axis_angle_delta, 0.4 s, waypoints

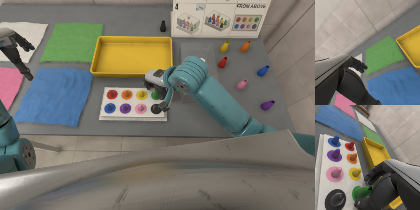R 391 -42 54, 0 1 -100, 82 58 1, 48, tips 15 15 124, 21 78 126, 4 78 125. L 481 330 183, 0 0 -100, -98 -19 0, 96, tips 15 12 123, 21 -106 124, 4 -106 125. Base. Head -9 66. Camera 118 -9 547, 40 -6 -91, -15 -99 0

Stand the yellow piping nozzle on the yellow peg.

right position: 1.4 -2.0 6.1; rotation: -0.17 0.23 -0.96 2.1; gripper: 5.1; thumb: 0.0 -0.2 0.0; index: 0.0 0.2 0.0; middle: 0.0 0.2 0.0
left position: 0.0 0.0 0.0
head: -0.1 0.0
